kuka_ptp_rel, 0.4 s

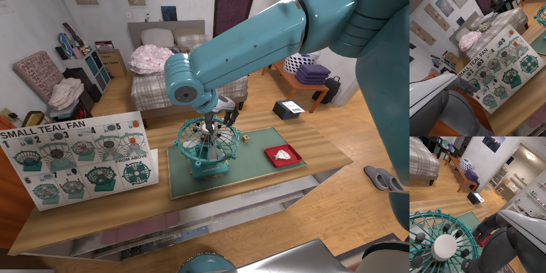R joints 132 14 -118 107 97 -101 154, 471 -149 255, 7 -6 -100, 30 -95 8, 47, tips 15 15 124, 24 77 125, 6 78 125. L joints -5 64 68 138 89 -111 24, 300 426 317, 0 0 -100, -100 0 0, 96, tips 15 12 123, 21 -106 124, 4 -106 125. Torso joints 273. Base. Head -14 46. Camera 160 -20 549, 68 -17 -72, -25 -97 0

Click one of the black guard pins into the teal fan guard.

R: PTP_REL {A1 -0.19, A2 -0.30, A3 -0.56, A4 0.19, A5 -0.12, A6 0.62, A7 0.69}
R: GRIP(44.7)
R: SET_thumb({thumb_x 0.1, thumb_y 3.4, thumb_z 0.0})
R: SET_index({index_x 0.0, index_y -3.1, index_z 0.0})
R: SET_middle({middle_x 0.0, middle_y -3.5, middle_z 0.0})
L: PTP_REL {A1 -0.02, A2 -0.04, A3 -0.03, A4 0.01, A5 -0.05, A6 0.02, A7 -0.03}
